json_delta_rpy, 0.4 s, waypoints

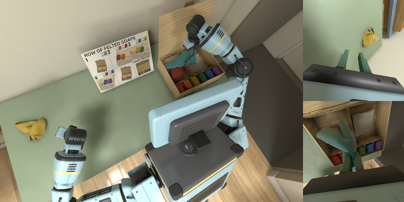R 559 -348 1081, -21 -19 -96, -2 -98 20, 9. L 478 504 976, 38 43 -81, 58 58 58, 30. Base. Camera 225 214 1868, 22 -23 -95, -48 -87 10

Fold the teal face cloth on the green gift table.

{"right": {"position": {"x": 10.3, "y": -73.9, "z": -3.8}, "rotation": {"roll": -2.0, "pitch": 1.9, "yaw": -0.4}, "grip": 0.06}, "left": {"position": {"x": 0.1, "y": 0.0, "z": -0.1}}, "base": {"forward": 0.0, "left": 0.3, "turn_left": 0.0}}
